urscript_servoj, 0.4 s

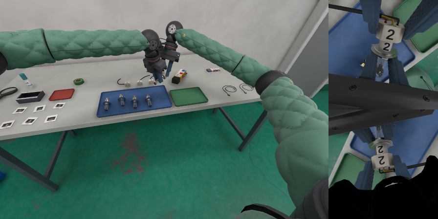R joints 77 42 -64 91 -75 103 104, 807 -203 146, -26 33 -91, 79 61 -1, 34. L joints 100 16 -97 94 93 -72 24, 779 -164 128, 14 -20 -97, -82 -57 0, 19. Torso joints 537. Camera 147 -24 502, 71 -19 -68, -26 -97 0
servoj([1.3380, 0.7397, -1.1133, 1.5933, -1.3130, 1.7901, 1.8156]) # right
rq_move(175) # right
servoj([1.7479, 0.2811, -1.6934, 1.6491, 1.6267, -1.2558, 0.4126]) # left
rq_move(212) # left
set_torso([0.537])

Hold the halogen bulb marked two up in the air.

servoj([1.3191, 0.7556, -1.1030, 1.6252, -1.3108, 1.7390, 1.8840]) # right
rq_move(198) # right
servoj([1.7454, 0.2727, -1.6891, 1.6370, 1.6214, -1.2463, 0.4067]) # left
rq_move(255) # left
